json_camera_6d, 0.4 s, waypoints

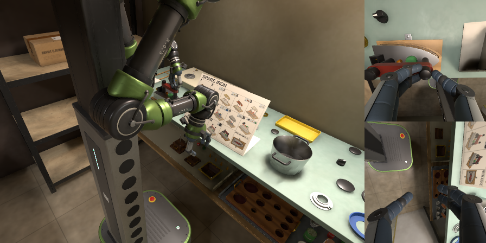R 70 107 902, 18 65 74, 68 -62 38, 49, tips 0 -34 146, 12 32 147, -12 32 147. L -42 -219 1374, -4 81 58, 60 49 -64, 19, tips 0 21 146, 12 -15 147, -12 -15 147. Base. Camera 775, 4 -81 -59
{"right": {"position": [0.070, 0.107, 0.902], "rotation": [-0.708, -0.438, 0.554, 0.684, -0.619, 0.385], "gripper": 0.049, "thumb": [0.000, -0.034, 0.146], "index": [0.012, 0.032, 0.147], "middle": [-0.012, 0.032, 0.147]}, "left": {"position": [-0.042, -0.219, 1.374], "rotation": [0.802, -0.321, 0.504, 0.596, 0.491, -0.636], "gripper": 0.019, "thumb": [0.000, 0.021, 0.146], "index": [0.012, -0.015, 0.147], "middle": [-0.012, -0.015, 0.147]}, "base": [0.000, 0.000, 0.000]}

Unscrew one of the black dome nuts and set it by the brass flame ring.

{"right": {"position": [0.070, 0.107, 0.902], "rotation": [-0.708, -0.438, 0.554, 0.684, -0.620, 0.384], "gripper": 0.050, "thumb": [0.000, -0.034, 0.146], "index": [0.012, 0.033, 0.147], "middle": [-0.012, 0.033, 0.147]}, "left": {"position": [-0.042, -0.219, 1.374], "rotation": [0.418, -0.516, 0.748, 0.908, 0.276, -0.316], "gripper": 0.001, "thumb": [0.000, 0.007, 0.140], "index": [0.012, -0.004, 0.142], "middle": [-0.012, -0.004, 0.142]}, "base": [0.000, 0.000, 0.000]}
